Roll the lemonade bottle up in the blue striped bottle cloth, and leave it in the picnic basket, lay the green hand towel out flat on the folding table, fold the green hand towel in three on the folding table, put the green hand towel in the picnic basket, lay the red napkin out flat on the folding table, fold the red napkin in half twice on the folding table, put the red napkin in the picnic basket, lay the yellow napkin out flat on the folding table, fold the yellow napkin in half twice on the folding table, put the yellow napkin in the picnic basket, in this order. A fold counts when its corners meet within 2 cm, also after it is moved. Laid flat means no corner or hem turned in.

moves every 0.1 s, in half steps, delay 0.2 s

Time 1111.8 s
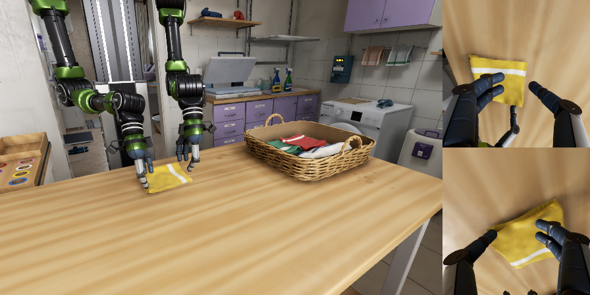C521 R443594415512599512478491597063t500459645i512540647m488539647e363536476 L475583419478597511549521415040t500529645i512472647m488472646e455531511

R498506500
R498504502
hold
hold
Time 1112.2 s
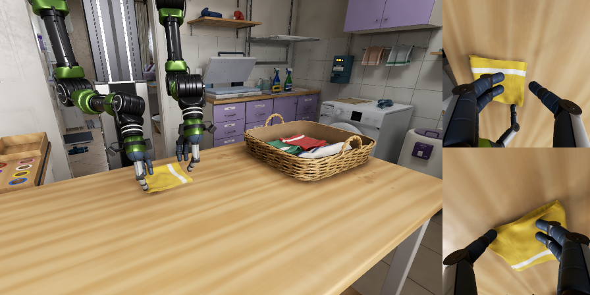C521 R443596414512599512480490598063t500459645i512540647m488539647e363536476 L475583419478597511549521415040t500529645i512472647m488472646e455531511

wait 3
R497502505500496500500t500492500i500507500m500508500
R495502507500494500500t500491500
R493502509500492500500t500490500
R491502510498492500500t500492500
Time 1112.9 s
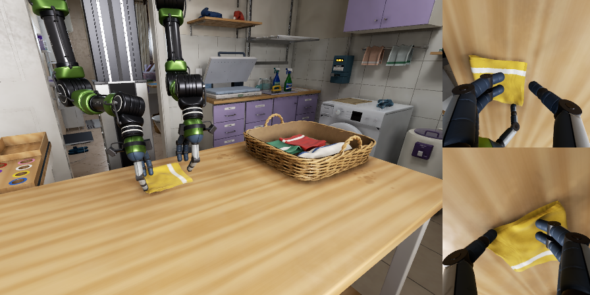C521 R443596415512599512480491597065t500458645i512541647m488541647e363536476 L475583419478597511549521415040t500529645i512472647m488472646e455531511

Rm500501500
R495502505500494500500i500501500
Rt500499500
Rt500504500i500497500m500497500
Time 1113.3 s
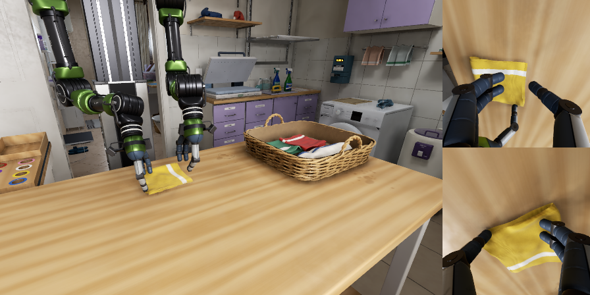C521 R442596416511599511476492597081t500449645i512546647m488547647e361536477 L475583419478597511549521415040t500529645i512472647m488472646e455531511

Rt500511500i500493500m500493500
Rt500517499i500488499m500488499
hold
Ri500491499m500492499
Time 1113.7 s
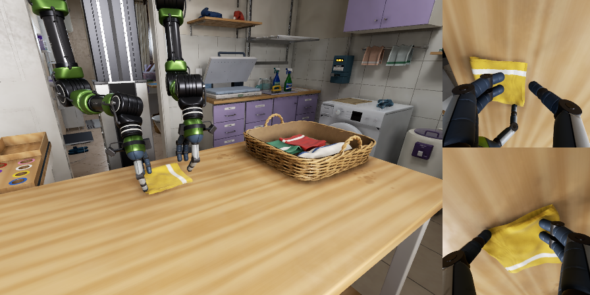C521 R442596416511599511474492596076t500451645i512544647m488545647e361536477 L475583419478597511549521415040t500529645i512472647m488472646e455531511

Rt500505500i500493500m500494500
Rm500495500
hold
Ri500498500
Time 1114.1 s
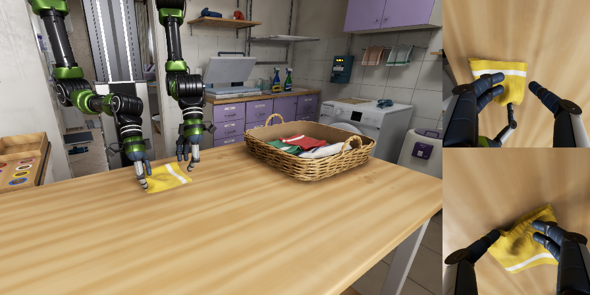C521 R442596416511599512474491596051t500465644i512533646m488534646e361536477 L475583419478597511549521415040t500529645i512472647m488472646e455531511

hold
Rt500497501i500503501m500503501
Rt500490501i500512501m500511501
Rt500485501i500517501m500516501
Rt500485500i500515500m500514500
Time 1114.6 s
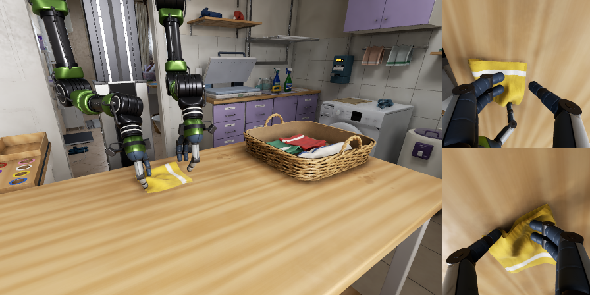C521 R442596416511599512474491596049t500466645i512531646m488532646e361536477 L475583419478597511549521415040t500529645i512472647m488472646e455531511

Rt500488500
Rt500491499
Rt500494500
hold
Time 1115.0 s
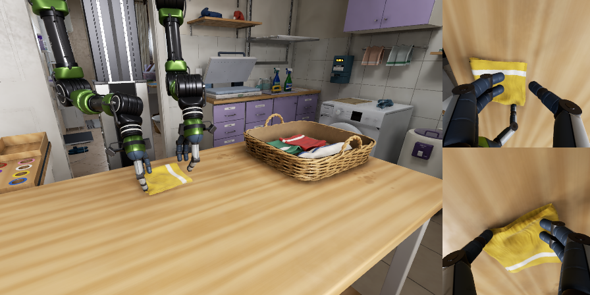C521 R442596416511599512474492596079t500451645i512547647m488547647e361536477 L475583419478597511549521415040t500529645i512472647m488472646e455531511

hold
Rt500500501i500499500m500499500
Rt500507501i500496500m500495500
Rt500514500i500491500m500491500
R498498502t500519499i500488499m500488499
R499494504t500514499
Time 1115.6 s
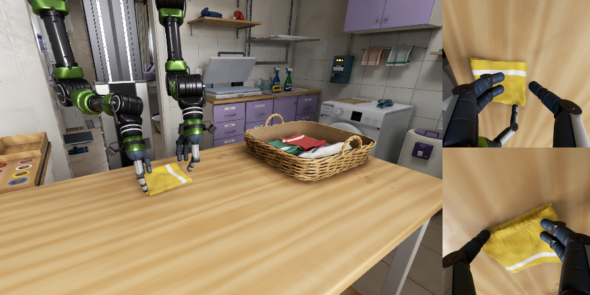C521 R442596416511599511474492596082t500448646i512547647m488547647e361536477 L475583419478597511549521415040t500529645i512472647m488472646e455531511

R498486502t500510499i500491499m500491499
R500478502i500493500m500493500
R500476502
R498478502t500495501i500504501m500505501
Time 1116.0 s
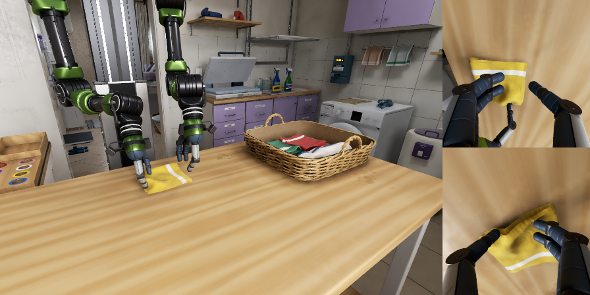C521 R442596416511599512474491596053t500465645i512535646m488535646e361536477 L475583419478597511549521415040t500529645i512472647m488472646e455531511

Rt500486501i500514501m500515501
Rt500484501i500516501m500517501
Ri500512500m500512500
R500498502
